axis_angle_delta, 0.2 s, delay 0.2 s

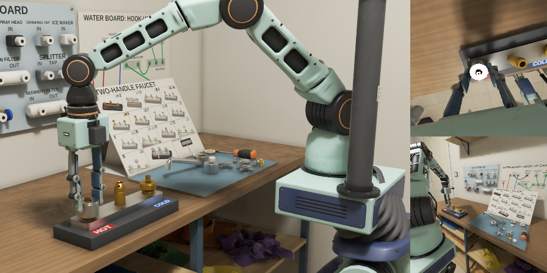R 415 438 91, 0 -1 -100, 1 -100 1, 46. Base. Camera -403 1182 467, 55 -81 -21, -82 -57 1

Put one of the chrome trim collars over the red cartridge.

position: 0.0 0.0 -1.0; gripper: 3.7
base: 0.0 0.0 0.0
